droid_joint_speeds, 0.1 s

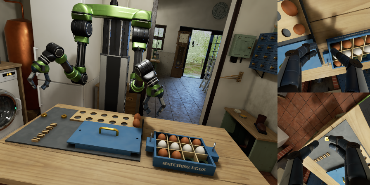R joints 5 1 137 -22 -93 -161, 467 -303 180, 11 -8 -99, -82 56 -14, 25, tips 0 -22 145, 12 20 146, -12 20 146. L joints 10 14 115 -39 -101 -135, 523 379 154, 4 7 -100, 30 95 7, 36, tips 0 27 145, 12 -25 147, -12 -26 147. Torso joints 599. Base. Camera 1275 336 501, -95 -6 -32, -10 99 12

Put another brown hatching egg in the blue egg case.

[0.00, 0.00, -0.01, 0.00, 0.00, 0.00, 0.80, 0.000, 0.000, 0.000, 0.000, 0.000, 0.000, 0.000, 0.000, 0.000, -0.26, -0.60, 0.71, 0.02, -0.05, -0.11, 0.72, 0.000, 0.000, 0.000, 0.000, 0.000, 0.000, 0.000, 0.000, 0.000, 0.000, 0.000, 0.000, 0.00]
